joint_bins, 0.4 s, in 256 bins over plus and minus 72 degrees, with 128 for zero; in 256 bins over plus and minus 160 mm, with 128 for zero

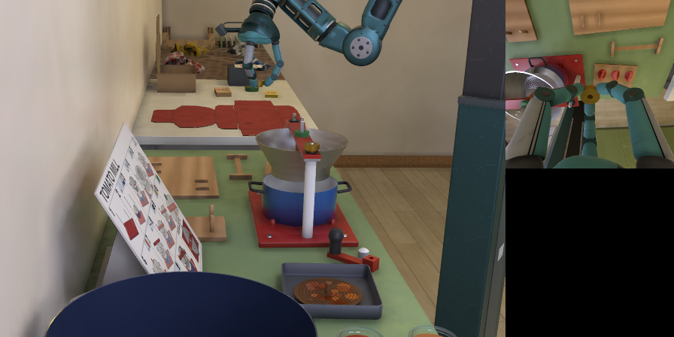R joints -19 15 115 41 -111 129, 404 184 1045, -1 0 -100, 4 -100 0, 24, tips 0 -19 152, 18 10 152, -18 11 152. Torso joints 820. Base. Camera -490 1666 1356, 50 -82 -30, -85 -53 2

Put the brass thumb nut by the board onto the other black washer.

129 129 125 128 129 127 16 128 128 128 128 128 128 129 128 128 128 57 128 128
